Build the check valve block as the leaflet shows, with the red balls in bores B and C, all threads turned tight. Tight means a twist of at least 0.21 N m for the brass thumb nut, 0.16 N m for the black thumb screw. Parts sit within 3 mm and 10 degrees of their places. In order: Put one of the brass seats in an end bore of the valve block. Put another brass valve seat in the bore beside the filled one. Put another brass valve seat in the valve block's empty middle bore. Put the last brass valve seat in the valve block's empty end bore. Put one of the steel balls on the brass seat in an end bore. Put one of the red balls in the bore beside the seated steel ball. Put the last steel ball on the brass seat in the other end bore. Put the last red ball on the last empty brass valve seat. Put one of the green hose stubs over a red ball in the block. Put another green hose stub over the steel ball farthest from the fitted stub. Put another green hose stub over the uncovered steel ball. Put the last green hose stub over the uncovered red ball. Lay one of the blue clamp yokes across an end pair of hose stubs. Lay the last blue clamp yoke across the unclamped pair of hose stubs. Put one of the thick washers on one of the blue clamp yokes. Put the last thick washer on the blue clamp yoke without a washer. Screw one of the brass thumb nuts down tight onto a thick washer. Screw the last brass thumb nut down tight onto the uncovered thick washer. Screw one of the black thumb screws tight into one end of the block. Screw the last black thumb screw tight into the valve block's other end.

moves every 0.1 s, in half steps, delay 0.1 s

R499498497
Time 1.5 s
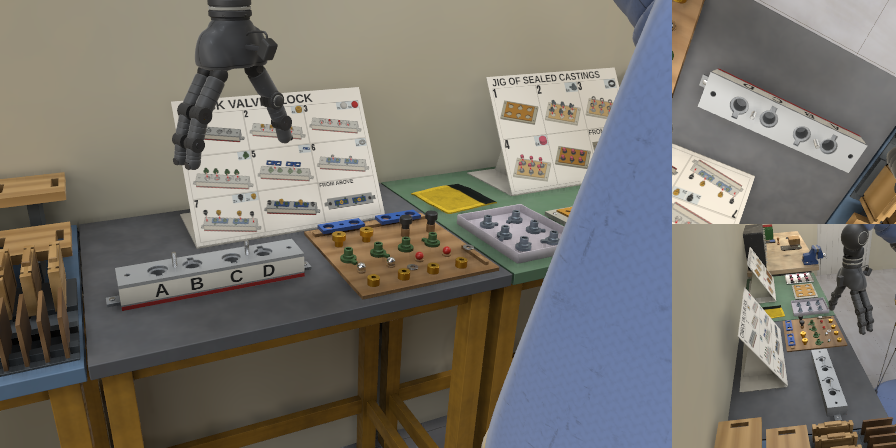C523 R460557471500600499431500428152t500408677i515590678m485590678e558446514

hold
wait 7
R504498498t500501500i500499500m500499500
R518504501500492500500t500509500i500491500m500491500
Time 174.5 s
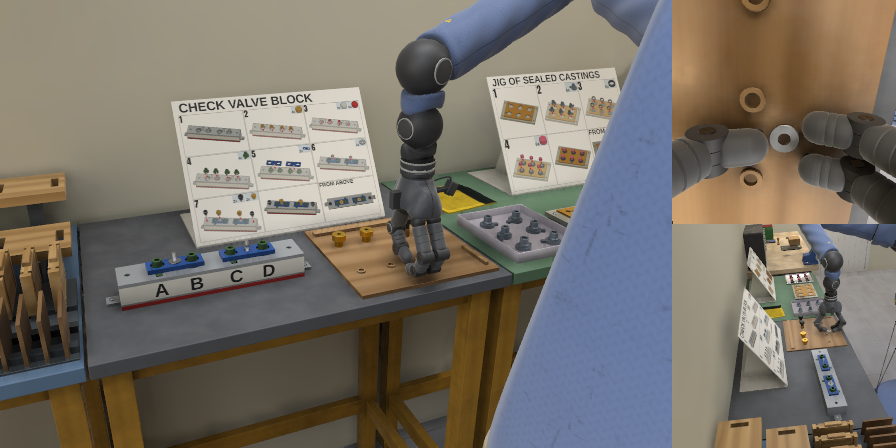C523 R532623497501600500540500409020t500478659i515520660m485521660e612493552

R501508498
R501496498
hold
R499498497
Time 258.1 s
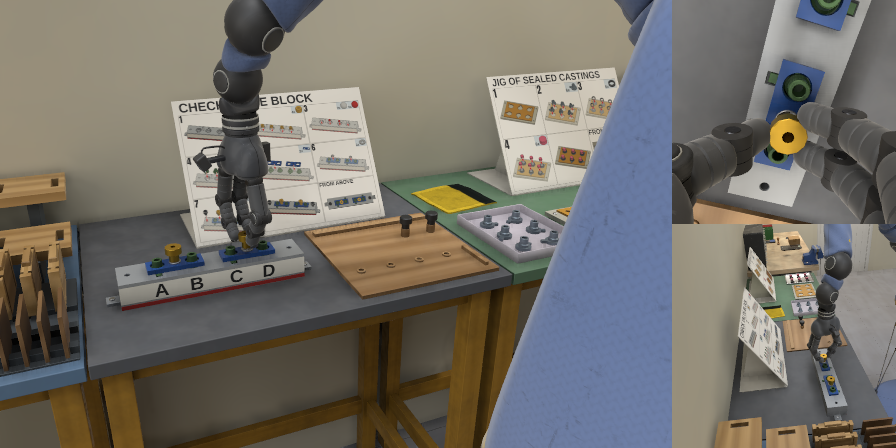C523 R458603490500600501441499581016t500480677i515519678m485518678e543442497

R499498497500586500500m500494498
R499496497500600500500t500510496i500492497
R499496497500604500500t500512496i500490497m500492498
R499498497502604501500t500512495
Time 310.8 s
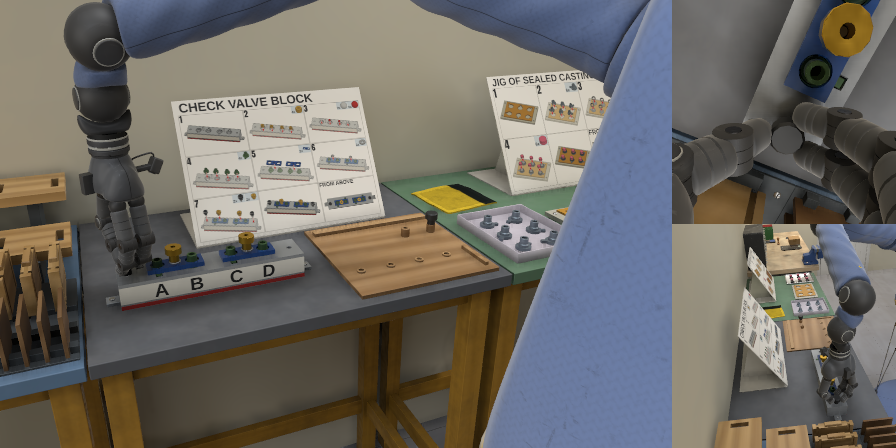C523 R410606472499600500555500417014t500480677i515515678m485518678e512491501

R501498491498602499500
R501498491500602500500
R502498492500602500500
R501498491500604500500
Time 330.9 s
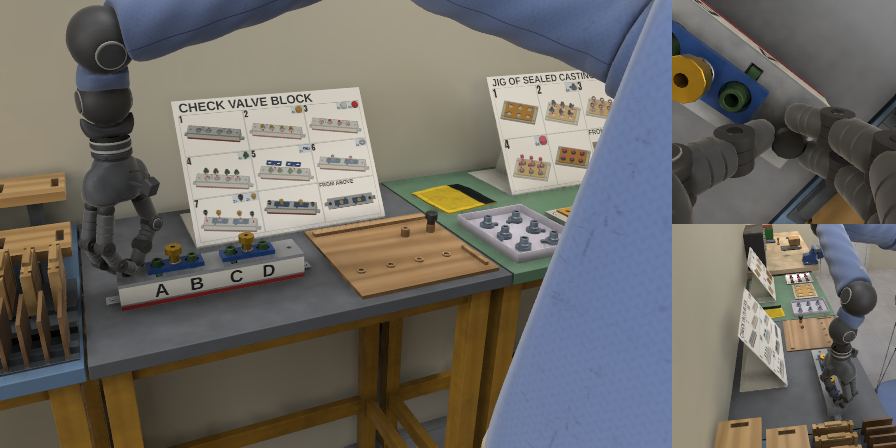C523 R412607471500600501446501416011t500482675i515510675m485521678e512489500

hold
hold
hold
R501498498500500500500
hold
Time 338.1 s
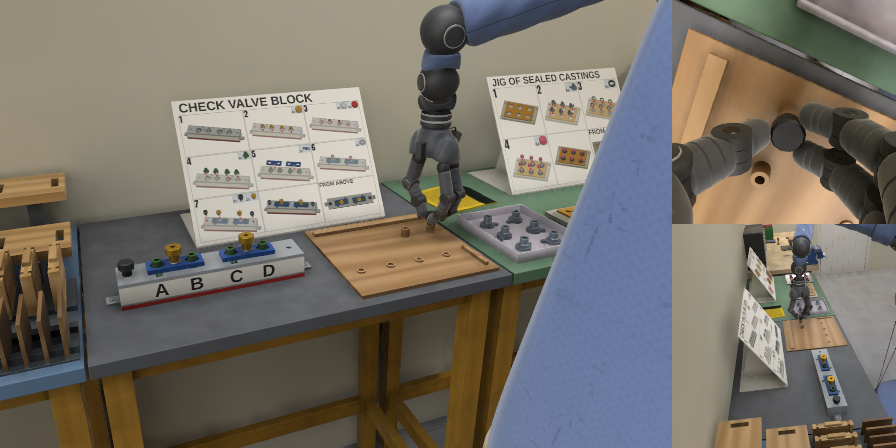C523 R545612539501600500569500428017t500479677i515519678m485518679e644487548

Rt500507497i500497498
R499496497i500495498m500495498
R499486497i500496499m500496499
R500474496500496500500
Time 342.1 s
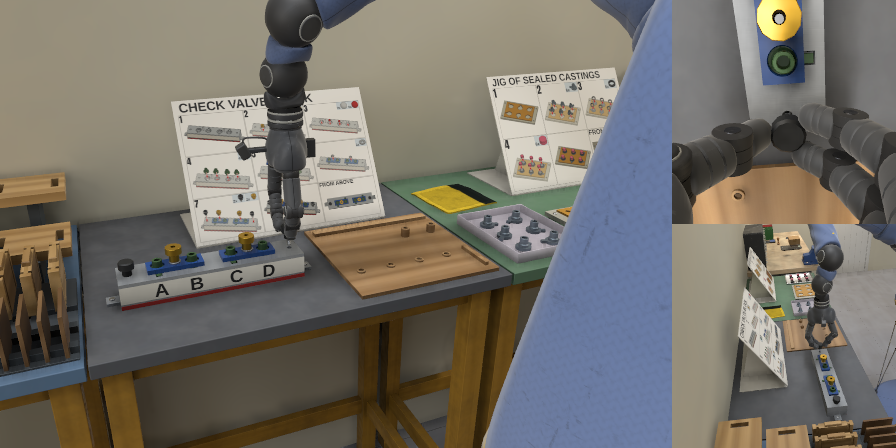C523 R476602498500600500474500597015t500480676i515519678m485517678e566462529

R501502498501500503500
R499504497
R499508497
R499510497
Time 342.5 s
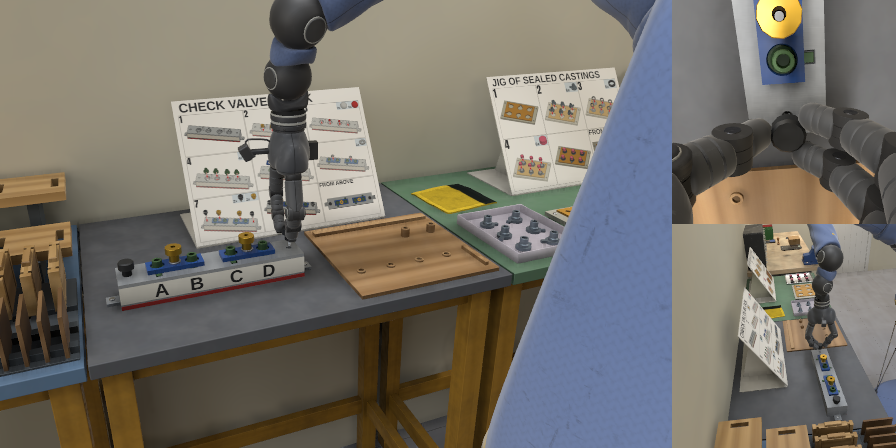C523 R476603498498600500474499597015t500480676i515519678m485517678e567462530

R499508497
R501508498
R501506498
hold
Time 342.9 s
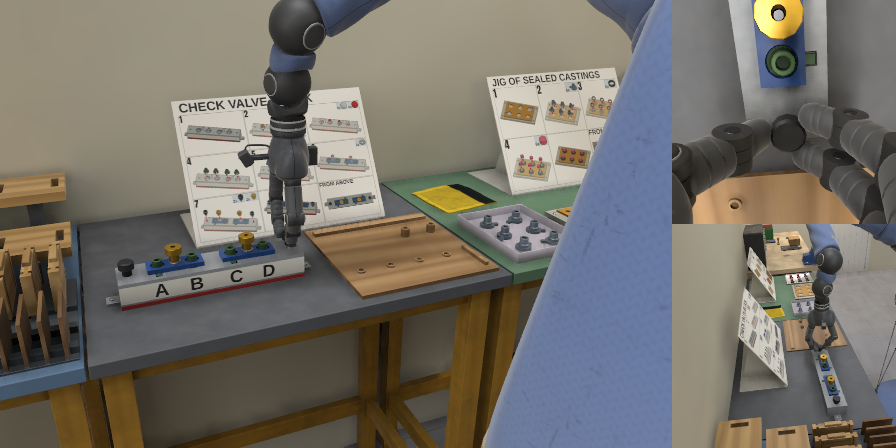C523 R476605498498600500474499597015t500480676i515519678m485517678e566464530

R499498497
hold
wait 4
R500498496500540500500t500507498i500494499
R498498496500582500500t500511496i500491497m500492498
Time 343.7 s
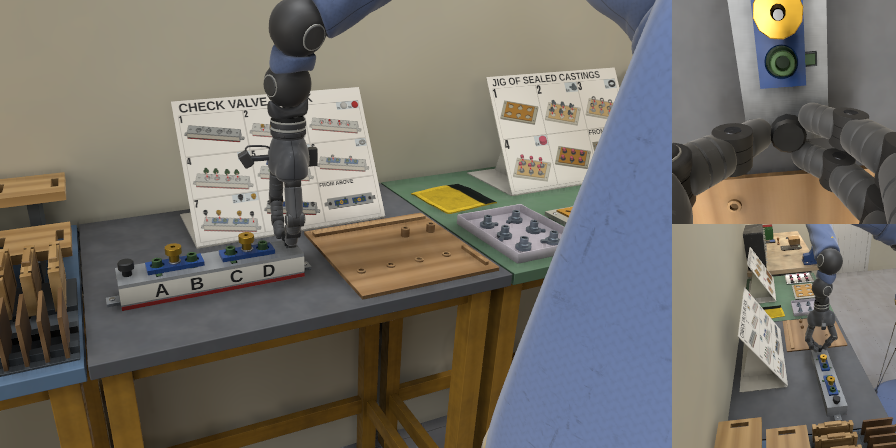C523 R476606498498600500474499597015t500481676i515519678m485517678e566464530

R496498495500602500500i500490497e498530515
R496498495500602500500
R498498496500602500500t500511496m500492497
R498498496500602500500e500530516
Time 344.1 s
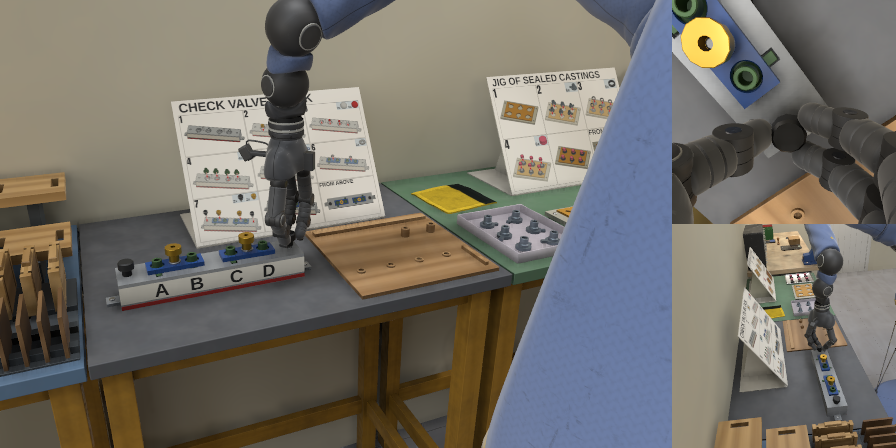C523 R475606498499600501539499592014t500481676i515519678m485517678e566469533

R498498499500602500500
R499498497499602502500
R499498497499600502500e504528514
R501498498500602500500
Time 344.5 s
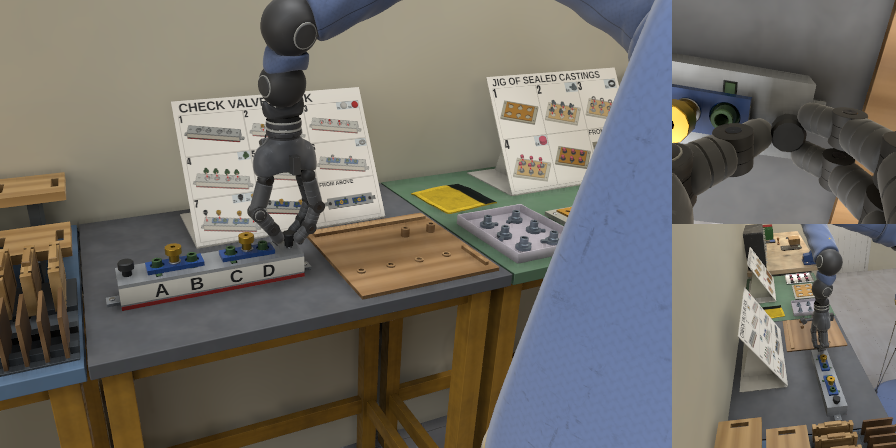C523 R475606498500600501595500532014t500481676i515519678m485516678e567477537

R501498498500602500500
R501498498499602502500e507532516
R502498497499600502500
R504498498500600500500
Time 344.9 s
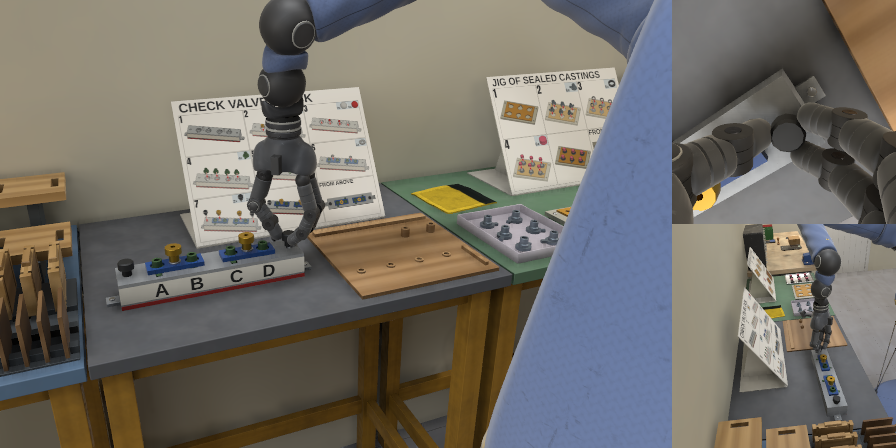C523 R475606498500600500591500459014t500481677i515519678m485516678e568482539

R504498498500598500500e503526511
R502500497500598500500
R505498496500598500500
R505498496500596500500e504522509
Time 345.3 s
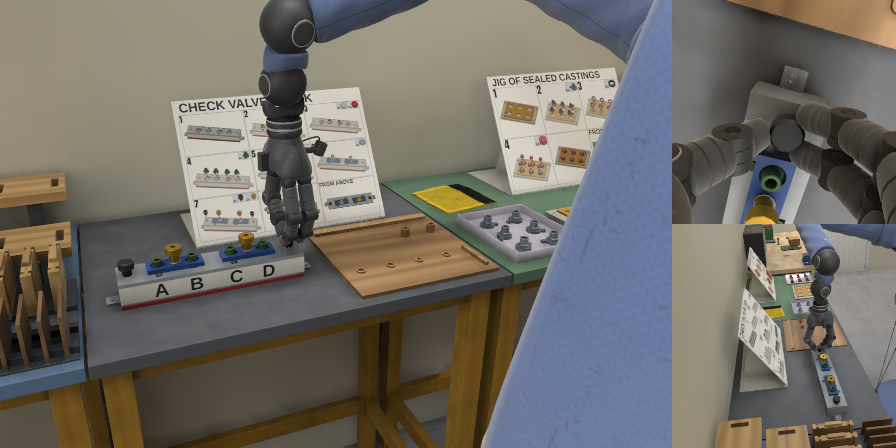C523 R475606499500600500549500413014t500480677i515518678m485516678e568486541

R506500494500596500500
R504498493500596500500
R504498493500596500500e503528511
R504500493500598500500e502522508
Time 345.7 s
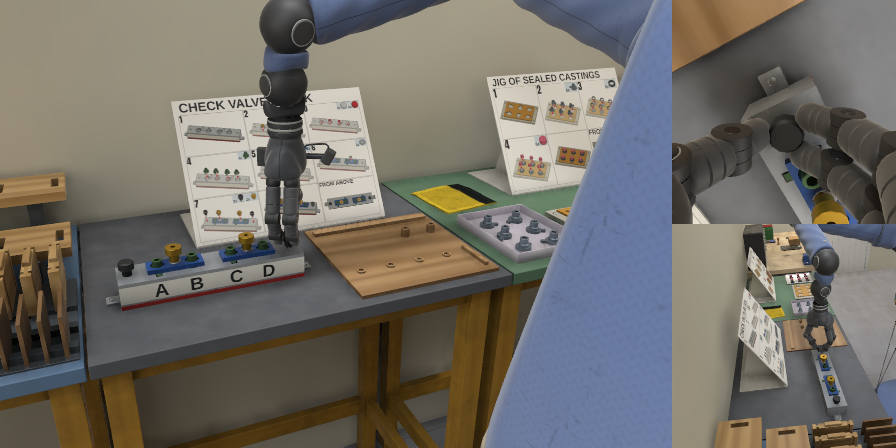C523 R475606499500600500480500402014t500480677i515517678m485515678e569490543

R505500491499598502500e503522506
R505498491499596502500e505524507
R503498490500592500500e501508503
R503500490498588499500e496488495
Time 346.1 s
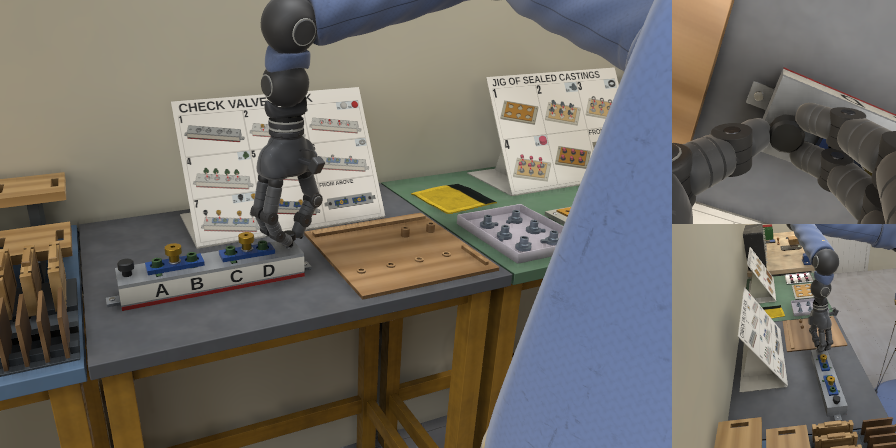C523 R476606499499600500420500439014t500480677i515518678m485516678e570494544

R502498489500592500500e499490497
R502498489500596500500t500511496i500494498m500495498e501508503
R502500489499598502500t500504498i500497499m500498499e502526508
R500500488499596502500t500499500i500500499m500500499e502524508
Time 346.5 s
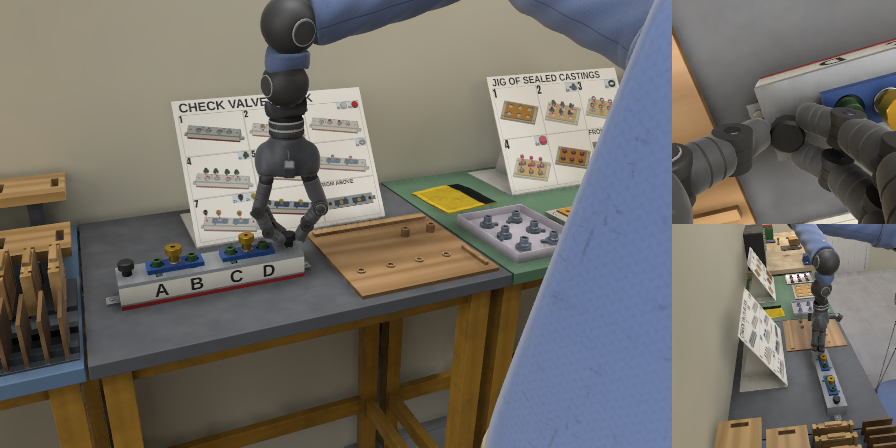C523 R476606499500600501400500503014t500480677i515518678m485516678e569493543

R499498490500570500500t500497500i500501500m500501500
R500498493500534500500t500496500i500503500m500502500
Rt500496500i500504500m500502500
hold
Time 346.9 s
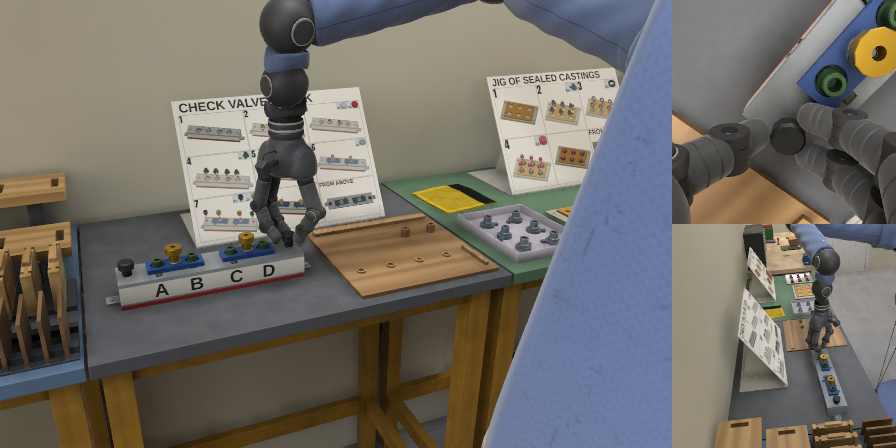C523 R476606498500600501414500551019t500478676i515519677m485520678e569495544

Rt500499500m500500499
R499498497500474500500
R499498497500436500500
R501498498501410498500e500484496
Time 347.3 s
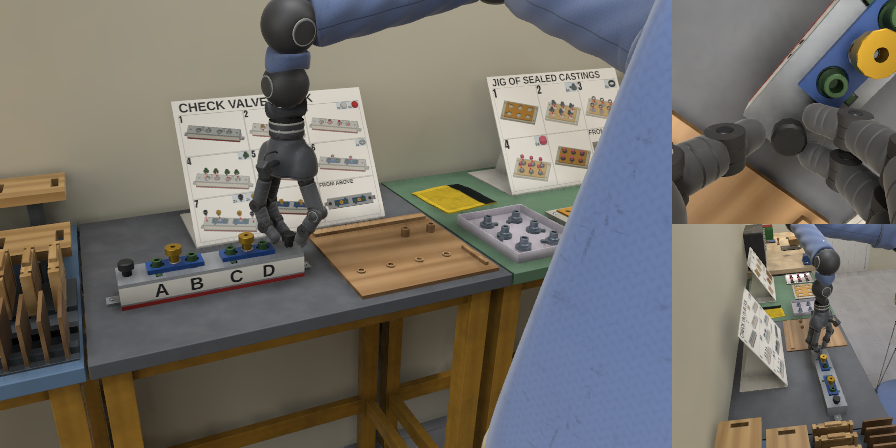C523 R476606498500600500408500539024t500475677i515522677m485521678e569495544

R501496498501402498500
R501496498500402500500m500499500
R500496500500402500500e502484497
R500498500501402498500
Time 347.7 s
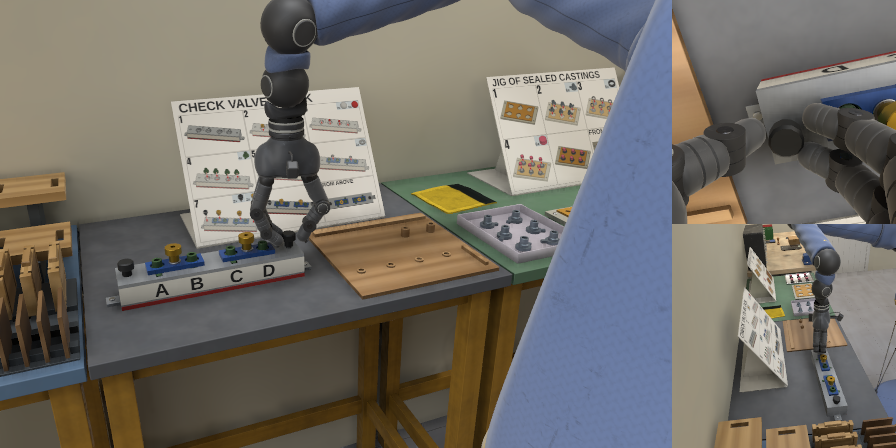C523 R476606498500600500403500478024t500475677i515522677m485521678e569492543

R498496499501400498500
R498498499500402500500e500480493
R498496499500402500500m500502500
R499496497500402500500
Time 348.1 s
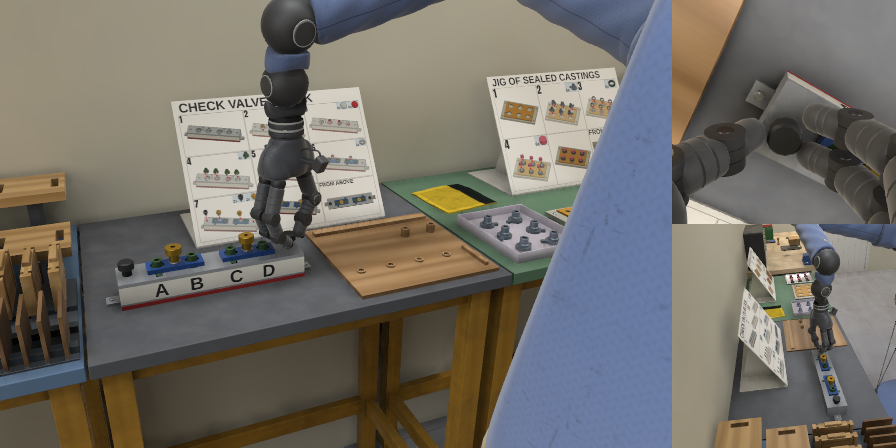C523 R476606499500600500442500419023t500475677i515522677m485520678e569487542

R498496496500402500500
R498498496501402498500e494478490
R498496496501402498500m500501500
R498496496500402500500
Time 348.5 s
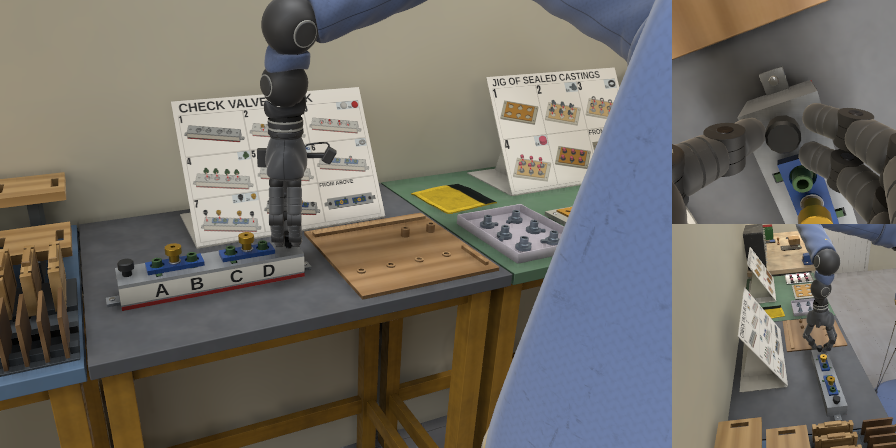C523 R475606498500600500519500402025t500475677i515522677m485522678e567481539

R499496497500402500500e498480492
R499498497500400500500i500501501
R498496496500402500500e494476487
R500498496500402500500
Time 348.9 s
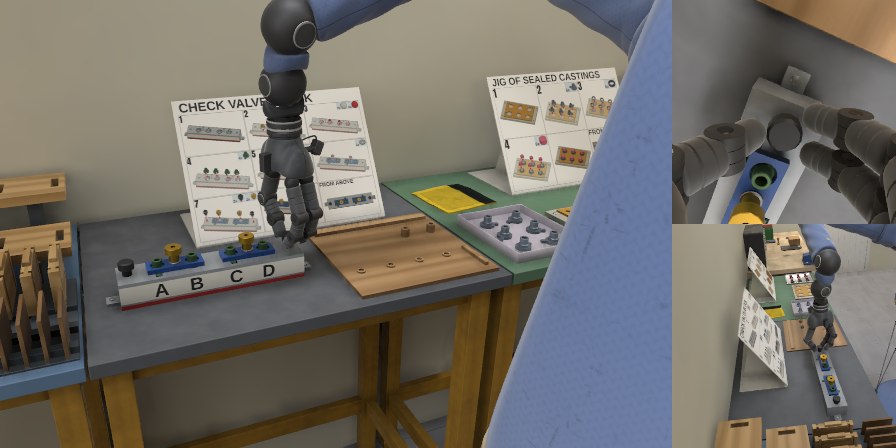C523 R475606498500600500574500432025t500475677i515523677m485523678e567477537

R500496496500402500500
R500496496500402500500e496476486
R500496496500402500500
R500496496500402500500
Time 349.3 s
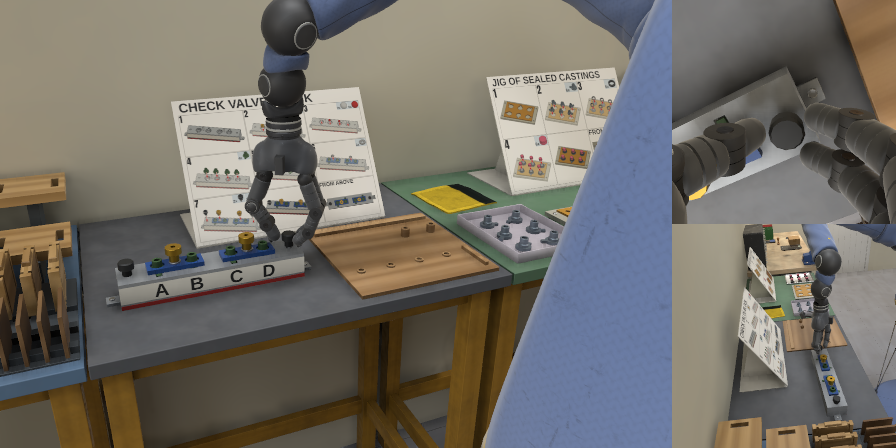C523 R475606498500600500600500498025t500475677i515523678m485523678e566472534

R500496496502402501500e495476485
R500498496500400500500
R502496497500398500500
R502496497500398500500e494476483
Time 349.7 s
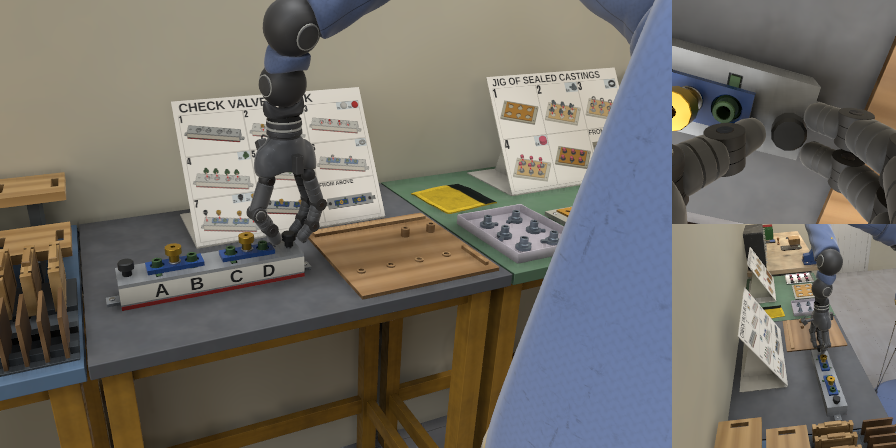C523 R475605498500600500576500565025t500475677i515523678m485523678e564466531

R502496497500396500500
R502496497501398498500
R504498498501398498500t500504500i500495500m500497500e491474479
R501496498500398500500t500505500m500496500
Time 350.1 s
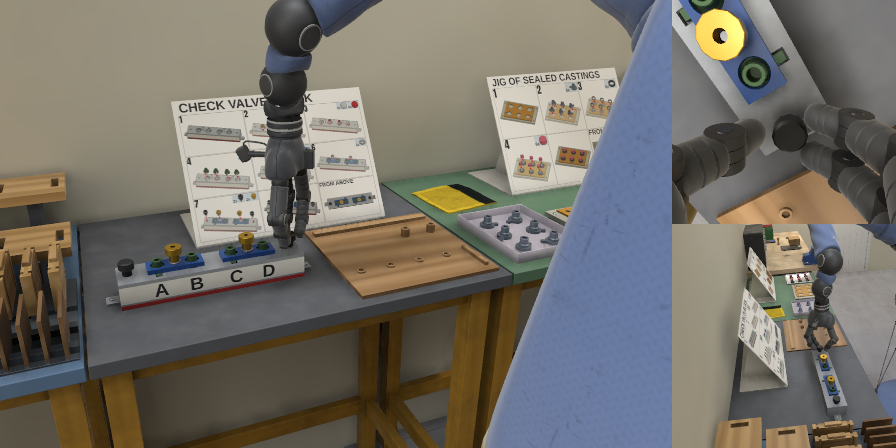C523 R475605497500600500510500600025t500475677i515523678m485523678e563460526

R501496498500400500500t500505500i500494500
R503496499500432500500t500505500i500494500m500501500
R502496497500470500500t500501500i500498499m500499500
Rt500505498i500496498m500496499
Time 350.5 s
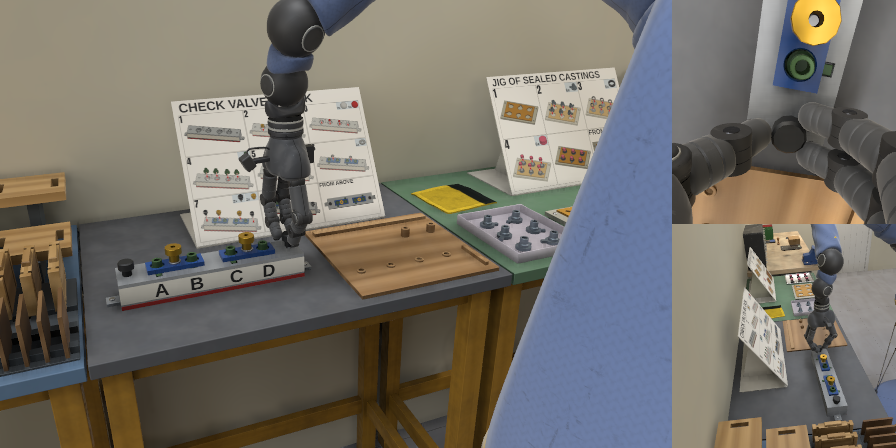C523 R476605498500600500447500585017t500480677i515519679m485521678e562455522

R499498497t500507497i500493497m500492498
R499498497500504500500m500493498
R499498497500534500500t500507497i500493498m500493498e506526522
R499498497500574500500
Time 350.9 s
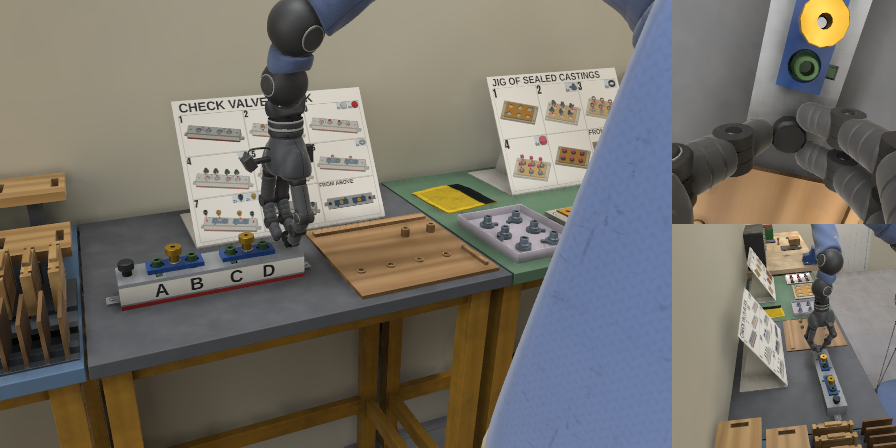C523 R476605497500600500447500585015t500481676i515518678m485520678e562456524

R499498497500598500500t500508497i500493498
R500498496500602500500t500509497m500492498
R500498496502602501500t500511496i500491497m500491497e504530521
R500498496502600501500
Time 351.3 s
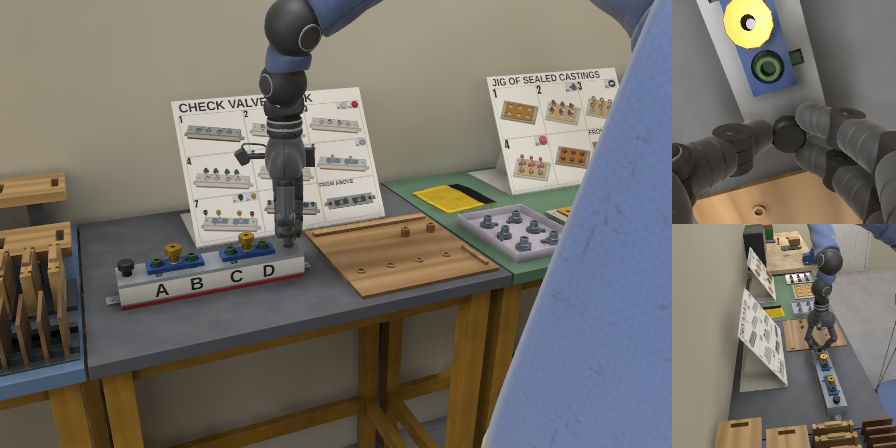C523 R475605498500600500505500600015t500481676i515518678m485519678e564462528

R500498496500600500500
R500498496499600502500e505532519
R502498497500598500500
R502498497500598500500
